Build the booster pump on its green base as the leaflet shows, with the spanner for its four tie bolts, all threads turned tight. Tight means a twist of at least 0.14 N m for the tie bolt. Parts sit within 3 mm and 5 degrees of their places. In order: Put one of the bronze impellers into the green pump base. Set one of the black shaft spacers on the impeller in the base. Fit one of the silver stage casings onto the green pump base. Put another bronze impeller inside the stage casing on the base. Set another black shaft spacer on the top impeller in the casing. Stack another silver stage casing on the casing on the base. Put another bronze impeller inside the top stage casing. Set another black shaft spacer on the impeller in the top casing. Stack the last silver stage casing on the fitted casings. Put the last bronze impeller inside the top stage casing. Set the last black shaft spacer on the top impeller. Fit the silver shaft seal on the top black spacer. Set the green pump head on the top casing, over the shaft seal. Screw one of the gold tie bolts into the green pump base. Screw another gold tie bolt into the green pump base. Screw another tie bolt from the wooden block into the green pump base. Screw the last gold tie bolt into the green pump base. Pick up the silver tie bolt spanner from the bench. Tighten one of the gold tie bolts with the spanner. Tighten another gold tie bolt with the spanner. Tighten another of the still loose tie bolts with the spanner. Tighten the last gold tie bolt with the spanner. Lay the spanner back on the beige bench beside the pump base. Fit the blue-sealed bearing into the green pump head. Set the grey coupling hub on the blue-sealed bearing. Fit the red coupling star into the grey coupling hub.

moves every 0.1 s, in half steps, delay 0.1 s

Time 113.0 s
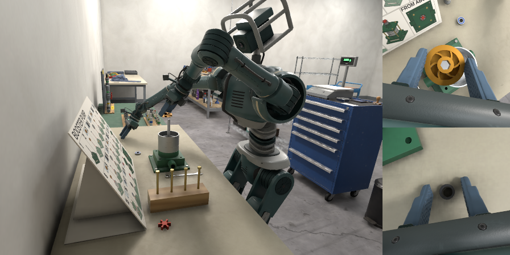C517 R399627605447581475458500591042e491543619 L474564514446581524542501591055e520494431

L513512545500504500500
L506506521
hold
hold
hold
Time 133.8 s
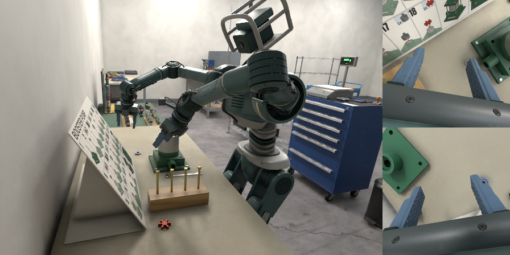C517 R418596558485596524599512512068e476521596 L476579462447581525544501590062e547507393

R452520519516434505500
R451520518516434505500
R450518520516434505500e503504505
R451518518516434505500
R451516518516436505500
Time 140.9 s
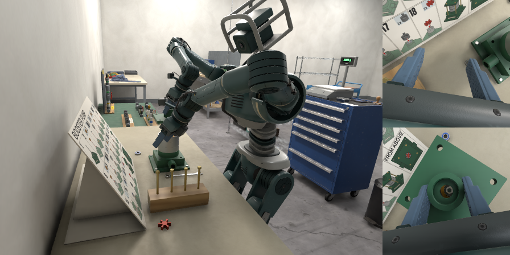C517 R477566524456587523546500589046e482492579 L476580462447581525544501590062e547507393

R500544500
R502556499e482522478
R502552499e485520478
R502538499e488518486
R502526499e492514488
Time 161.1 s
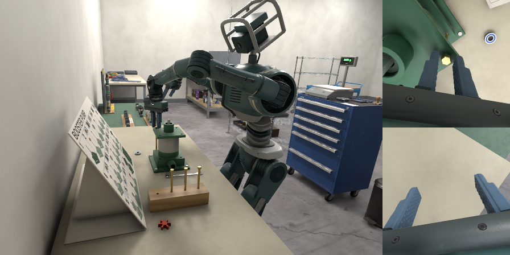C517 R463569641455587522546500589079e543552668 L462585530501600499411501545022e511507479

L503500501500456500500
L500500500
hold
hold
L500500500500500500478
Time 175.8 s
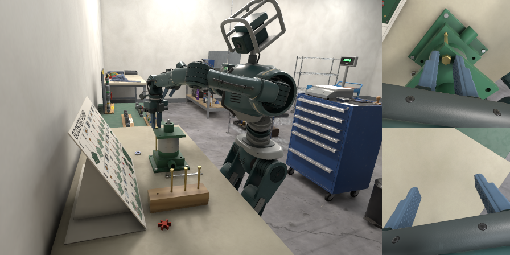C517 R463569641455587522546500589079e543552668 L462586530501600499562500579022e509517474

L500500500500396500500e503484505
L500500500500396500500
L500500500499394498500
L500500500499394498500e504486507
L500500500498394501500
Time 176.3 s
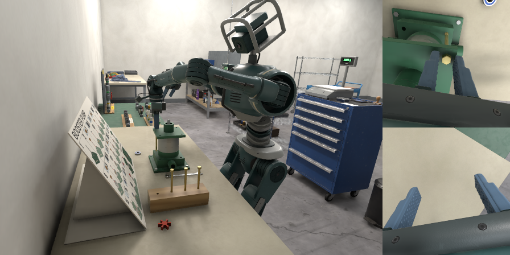C517 R463569641455587522545500589079e543552668 L462586530501600499469501595022e509514475

L500500500498396501500
L500500500500396500500e504482509
L500500500500402500500
L500500500498414501500
L500500500500440500500
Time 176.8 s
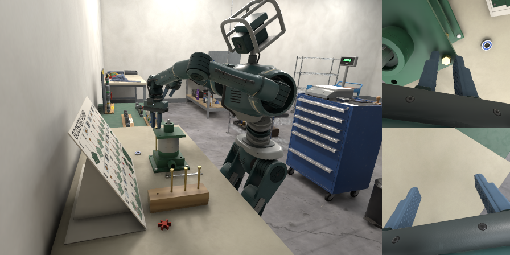C517 R463569641455587522545500589079e543552668 L462586530501600499405501532022e510510477

L500500500500472500500
hold
hold
hold
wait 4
L500502500500500500478
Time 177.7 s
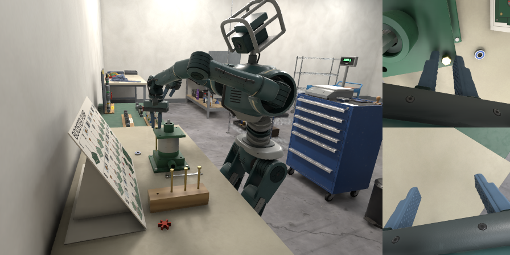C517 R463569641455587522545500589079e543552668 L462586530500600499401501513022e510509478

hold
hold
hold
hold
hold
L500500500500516500500
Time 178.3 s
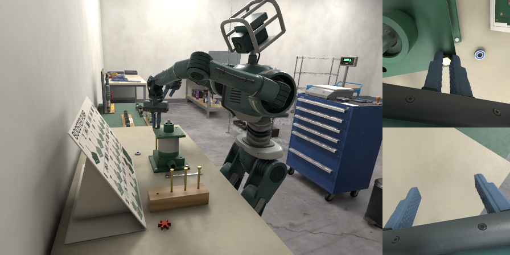C517 R463569641455587522545500589079e543552668 L462586530500600499401501512012e510509478

L500500500500546500500e499502498
L500500500500574500500
L500500500502592499500
L500500500502600499500e497516490
L500500500502604499500
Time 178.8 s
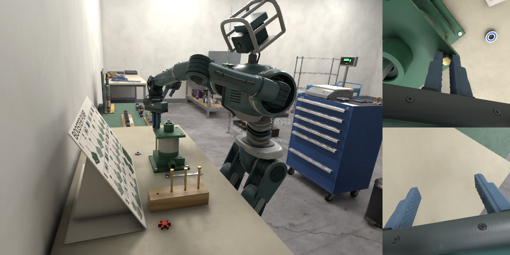C517 R463569641455587522546500589079e543552668 L462586530500600499424501565012e510511477

L500498500502604499500
L500498500502606499500e498512492
L500498500502604499500
L500498500502604499500
L500498500502606499500e500512491
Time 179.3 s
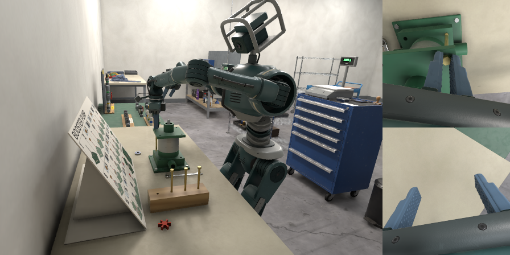C517 R463569641455587522545500589079e543552668 L462586530501600499512501599012e509515475

L500498500503606501500
L500498500503604501500
L500498500502604499500e500508496
L500498500502606499500
L500498500502606499500
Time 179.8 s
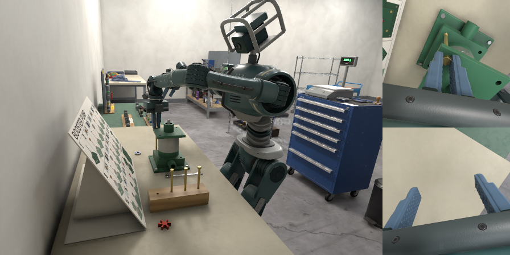C517 R463569641455587522545500589079e543552668 L462586530500600499589500546012e508519473

L500498500503606501500e499510494
L500498500503604501500
L500498500500604500500
L500498500500604500500e501506497
L500498500502606499500
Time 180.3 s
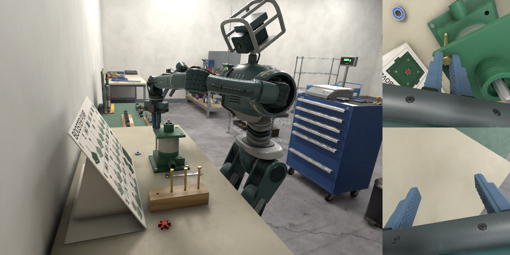C517 R463569641455587522545500589079e543552668 L462586530500600499588499452012e508522472

L500498500502606499500e501502497
L500498500503604501500
L500498500503606501500
L500498500503606501500
L500498500500606500500e500506500
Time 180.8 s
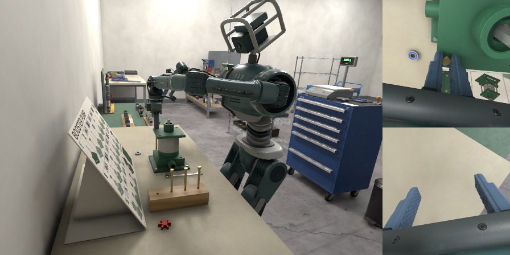C517 R463569641455587522545500589079e543552668 L462586530501600499509499400012e508524472

L500498500502598499500
L500498500502586499500e500500500
L500498500503560501500
L500498500501528502500
hold
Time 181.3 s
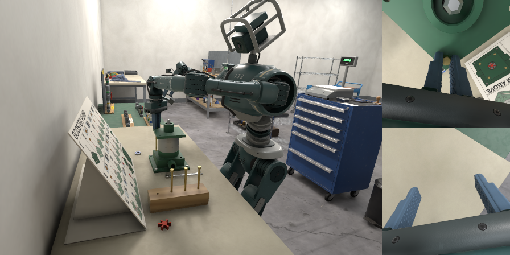C517 R463569641455587522545500589079e543552668 L462586530501600499440500420012e508526472

L500498500500500500500
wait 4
L500496500
hold
hold
L500496500500500500510
hold
hold
hold
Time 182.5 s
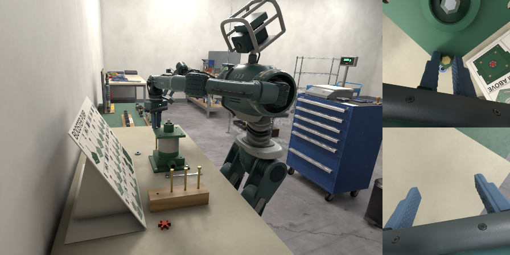C517 R463569641455587522545500589079e543552668 L462586530500600499439500421022e508525472

L500502500500484500500
L500502500500454500500
L500500500500424500500
L500500500500404500500e499492503
L500500500499396498500
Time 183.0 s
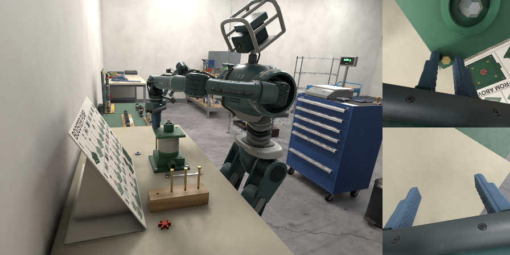C517 R463569641455587522545500589079e543552668 L462586530500600499467500406022e508526471

L500500500499392498500e500488504
L501500502498392501500
L500500500498392501500
L500500500500392500500e501490502
L500500500499392498500
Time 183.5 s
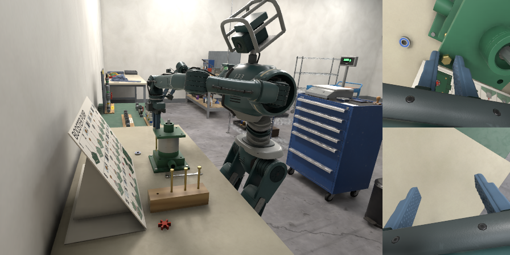C517 R463569641455587522545500589079e543552668 L462586530500600499560499420022e508523472

L500500500499392498500
L500500500498392501500e503488501
L502500499498392501500
L500498500500392500500e500488504
L500500500499392498500
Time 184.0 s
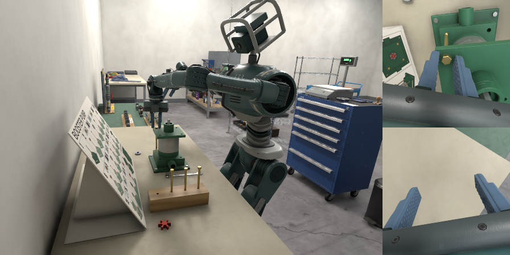C517 R463569641455587522545500589079e543552668 L462586530500600499600500509022e508520473

L500500500499392498500e501488506
L500500500498392501500
L500500500498392501500e503484505
L500500500500392500500
L499500498500392500500e503484505
